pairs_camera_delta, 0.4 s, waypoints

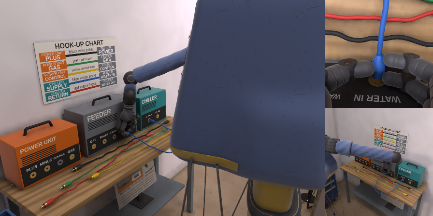R -225 161 1634, -12 91 40, -59 26 -76, 11, tips 0 -18 159, 15 15 161, -15 16 160. Base. Camera 719, -1 -95 -31

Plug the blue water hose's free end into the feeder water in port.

position x=+1 y=+0 z=+0 rotation rx=+0.0 ry=+0.1 rz=+0.0 grip=+3 thumb thumb_x=+0 thumb_y=-2 thumb_z=+0 index index_x=+0 index_y=+2 index_z=+0 middle middle_x=+0 middle_y=+2 middle_z=+0 | base forward=+0 left=+0 turn_left=+0.0
